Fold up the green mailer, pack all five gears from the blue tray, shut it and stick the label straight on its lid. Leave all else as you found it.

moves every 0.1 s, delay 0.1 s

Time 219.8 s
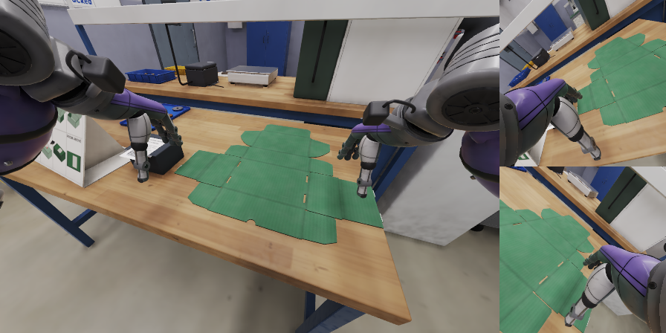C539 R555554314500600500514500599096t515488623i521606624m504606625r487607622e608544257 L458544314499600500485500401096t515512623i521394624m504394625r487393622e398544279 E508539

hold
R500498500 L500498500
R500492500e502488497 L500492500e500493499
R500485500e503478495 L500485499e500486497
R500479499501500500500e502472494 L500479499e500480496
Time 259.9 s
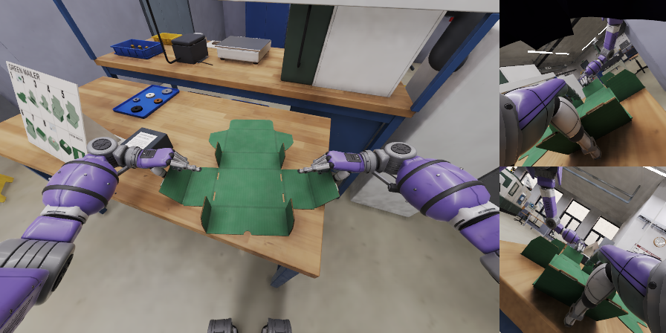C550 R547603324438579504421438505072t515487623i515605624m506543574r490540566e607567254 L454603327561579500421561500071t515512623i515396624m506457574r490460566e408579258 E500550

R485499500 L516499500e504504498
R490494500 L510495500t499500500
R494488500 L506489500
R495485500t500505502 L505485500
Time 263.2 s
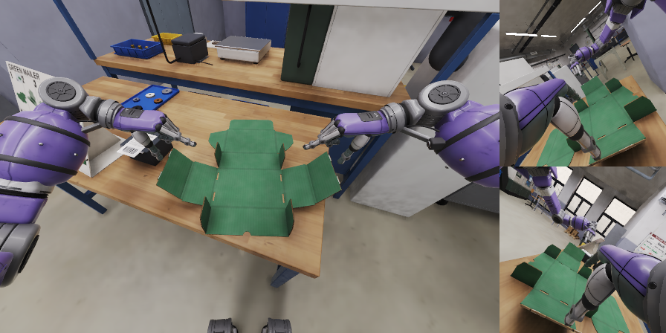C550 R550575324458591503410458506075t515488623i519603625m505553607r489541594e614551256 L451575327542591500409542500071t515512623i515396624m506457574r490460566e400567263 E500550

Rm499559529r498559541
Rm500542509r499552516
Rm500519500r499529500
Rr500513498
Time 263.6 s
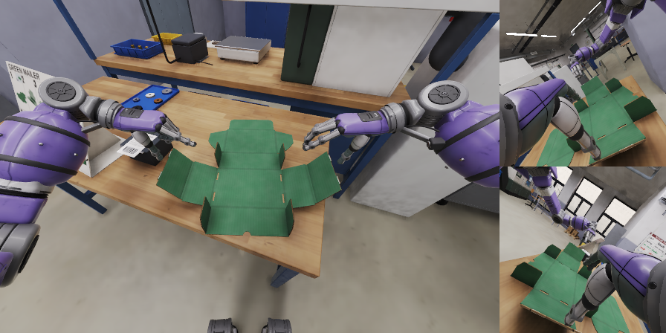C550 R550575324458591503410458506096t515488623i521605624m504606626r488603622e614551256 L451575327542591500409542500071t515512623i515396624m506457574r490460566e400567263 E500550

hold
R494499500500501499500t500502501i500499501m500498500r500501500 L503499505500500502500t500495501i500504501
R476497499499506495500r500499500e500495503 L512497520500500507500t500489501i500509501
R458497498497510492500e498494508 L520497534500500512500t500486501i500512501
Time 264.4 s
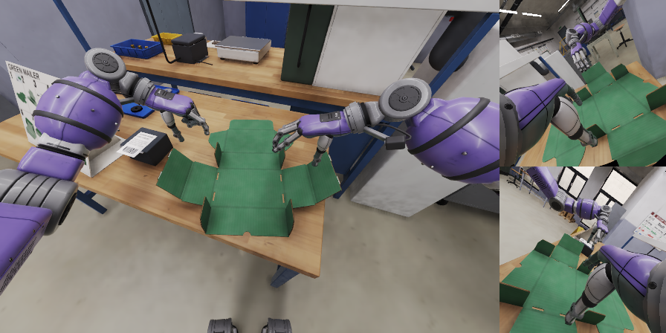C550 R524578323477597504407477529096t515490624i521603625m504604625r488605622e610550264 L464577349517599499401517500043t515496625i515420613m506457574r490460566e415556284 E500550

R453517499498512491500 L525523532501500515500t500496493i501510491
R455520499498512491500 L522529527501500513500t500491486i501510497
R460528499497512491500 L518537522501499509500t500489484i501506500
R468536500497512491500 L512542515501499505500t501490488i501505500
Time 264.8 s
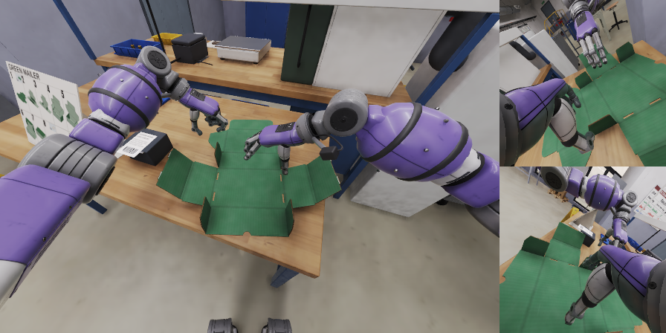C550 R508587323489599502411489544096t515490624i521603625m504604625r488605622e598554275 L471588359502600500400502500028t516486612i517430608m506457574r490460566e430551293 E500550

R479542500498512491500 L505545507t501490495
R488546500498510492500 L501541502t501491498
R493549500499506495500e487518499 L500526500t500499499i500504498r500500499
R496544500 Lt500505500i499500500
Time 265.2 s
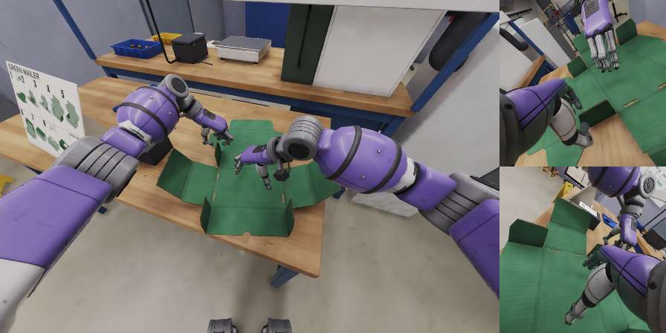C550 R502605323500600500417500556096t515490624i521603625m504604625r488605622e590562278 L472603361500600500400500500017t517476606i517433607m506457574r490460566e436555293 E500550

R498532499 Lt500499500
R499518499 Lt500496499i500502499
R500511499 Lt500499500i500499500r500500501
Lt501498500
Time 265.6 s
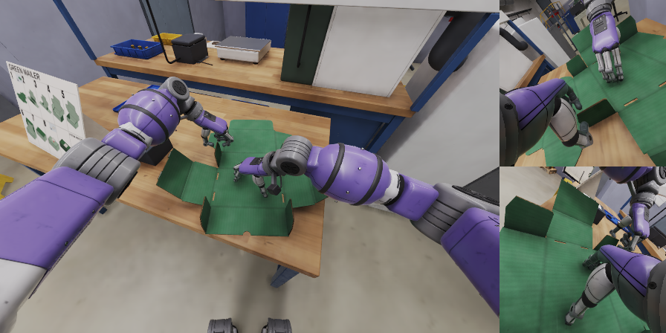C550 R501613324498600502417497556096t515489623i521602625m504603624r488605622e589565276 L472603361500600500400500500017t517477606i517433607m506457574r490460566e435555293 E500550

Rm500502501
hold
Rm500503501 Lt500499500
hold
Rm501504501
Rt500502501 L500501502
Rm501505502
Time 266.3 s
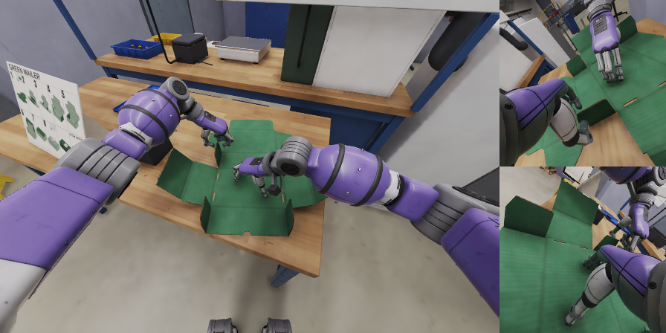C550 R501612324498600502417497556096t515489623i521602625m504603625r488605622e589565276 L472603361500600500400500500015t517474606i517432608m506457574r490460566e435555293 E500550

hold
hold
Rm500506501 L499502501t500499500i500501500
Rt500502501 L499503501t500493500i501507500
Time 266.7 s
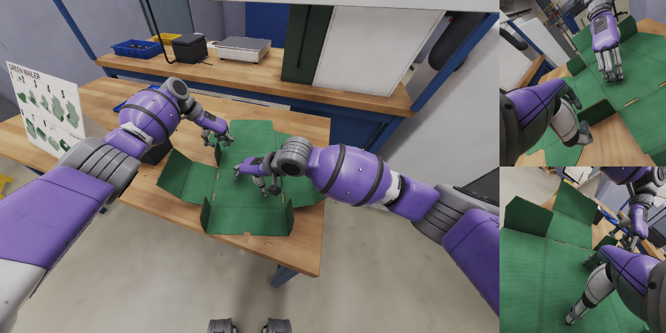C550 R501612324498600503417497556096t515489623i521602625m504603626r488605622e589566276 L473603361500600501400500500015t517474606i517432608m506457574r490460566e435555293 E500550

Rm500506500 L499504501t500492500i501506500
Rm500507500 L500504501t500498499i500502499m500500499r500500499
Lt500503500i500502500m500500501
Lt500500501i500505500m500500501
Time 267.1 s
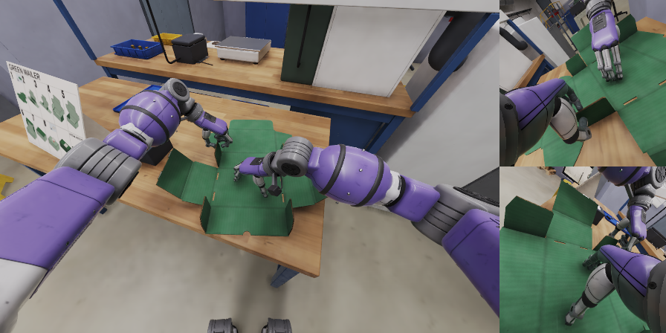C550 R501612324498600503417497556096t515489623i521602625m504603626r488605622e589566276 L472604361500600500400500500008t517470606i518437607m506457574r490460566e436555293 E500550

Lt500498500i500504500
Rm500508500 Lt500496500i501505500r500500501
Rm500508499 Lt500496499i500505500
Rt500503501 Lt500496500
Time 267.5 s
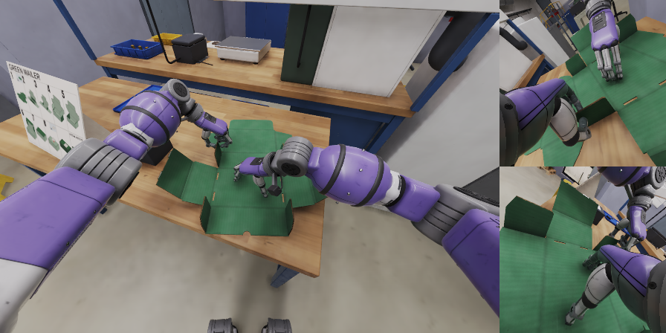C550 R501612324498600503417497556096t515489623i521602625m504603626r488605622e589566276 L472604361500600500400500500003t517467607i519442608m506457575r490460566e436555293 E500550

Rm500508499 Lt500497500i501505500
Lt500497500i501505500
Lt500497500
Lt500501500i500501500
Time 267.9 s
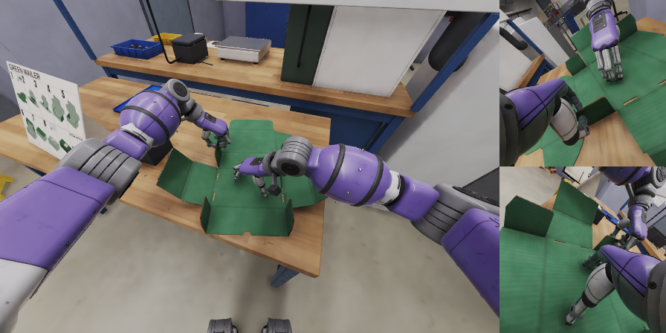C550 R501612324498600502417497556096t515490624i521603625m504606625r488605622e589565276 L472604361500600501400500500000t517463607i519448608m506457575r490460566e436555293 E500550

Lt500498498i500503498m500500498r500500499
Lt501495496i501505496m500500497r500500497
Rm500504501 Lt501493495i501507495m500500497
L500500501t501493497m500500497r500500497
L500498500t501492497i502508496m500500497r500500497
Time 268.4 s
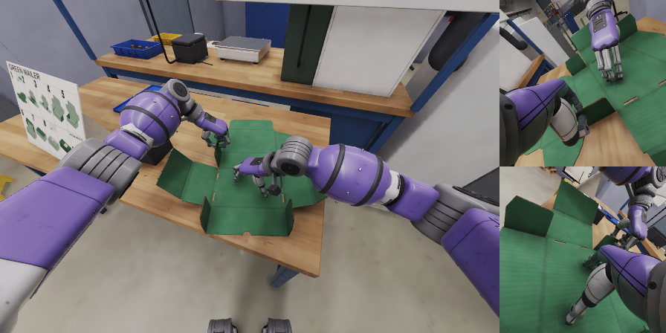C550 R501612324498600502417497556096t515490624i521603625m504606625r488605622e589565276 L472605361500600500400500500000t518463605i519449608m507456572r490460564e436555293 E500550

Rt501502501 L500497498m500500497r500500497
Rm500504500 L500496497m500500497r500500497
Rm500503500 L500494493i502508495m500500497r500500497
L499492490
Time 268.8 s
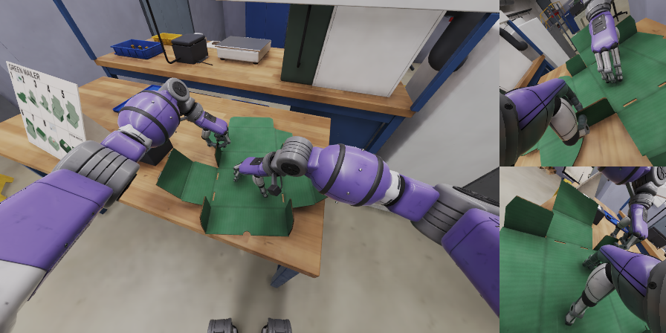C550 R501612324498600502417497556096t515489624i521603625m504605625r488605622e589565276 L473603360500600501400500500000t518463606i519449609m507456568r490460560e433557292 E500550

L499491486i502508494m500500497r500499498e482506491
L499491483e480506490
Rt500503501m499502501 L499491480
L499493478m500499498r500499499
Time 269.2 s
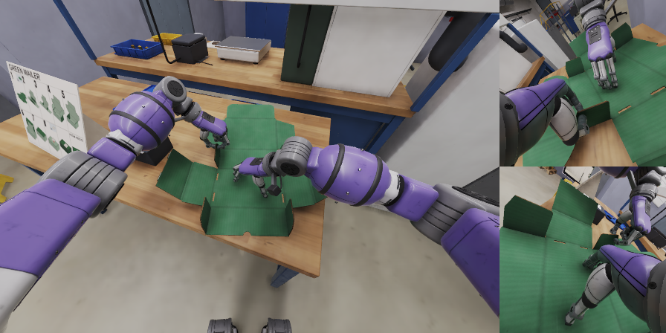C550 R501613324498600502417497556096t515489623i521603625m505606625r488605622e589566276 L473600353500600501400500500000t517463607i519449608m507456565r490459557e425560287 E500550

Rm499501501 L499496477
L499499476
Rt500504501m499500501 L499503476r499499499
L499506477
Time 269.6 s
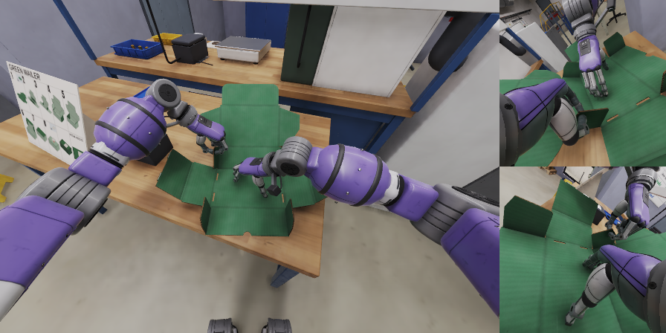C550 R501613324498600502417497556096t515489623i521603625m505606625r488605622e589566276 L472598344500600501400500500000t517463607i519449608m507455563r490458557e418565281 E500550

L499508479
Rt500505502i500499500m499497501 L499510480
Rt500508502i500498501m500496501 L499513482
Rt500506502 L499513485
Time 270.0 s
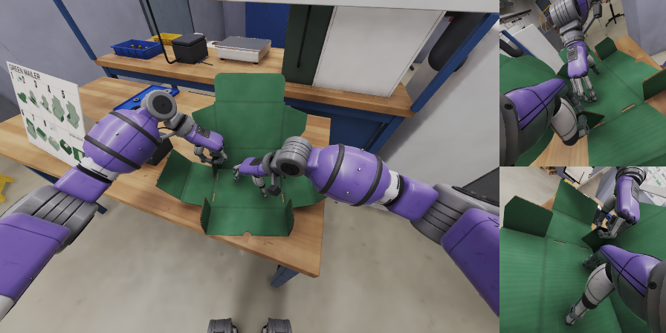C550 R501613324498600502417497556096t515489623i521600626m504606625r488605622e589566276 L472601334500600501400500500000t517463606i519449608m507455563r489457556e413569275 E500550

Rt500507502 L499510490
Rt500505502m500497501
Rt500504501i500501500
Rt500503501
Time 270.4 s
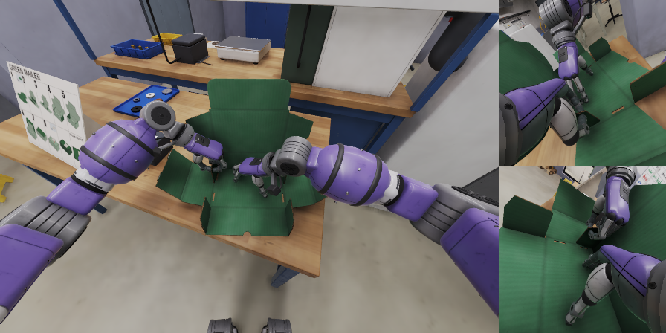C550 R501613324498600502417498556096t515489623i521602626m505606624r488605622e589566276 L472603332500600501400500500000t517463606i519449608m507455563r489457556e412570273 E500550

Ri500501500m500498501
Rt500502501
Ri500502500
hold
Rt500502501
hold
